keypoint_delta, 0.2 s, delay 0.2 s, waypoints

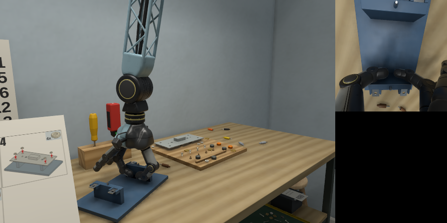R -109 324 706, -5 100 3, -89 -6 46, 12, tips 0 -18 157, 30 125 156, 0 16 160, -30 125 156. Camera 349, 0 17 99, 100 2 0

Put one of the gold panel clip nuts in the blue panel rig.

R505500509494500500502501496t500500500i500500500m500500500r500500500
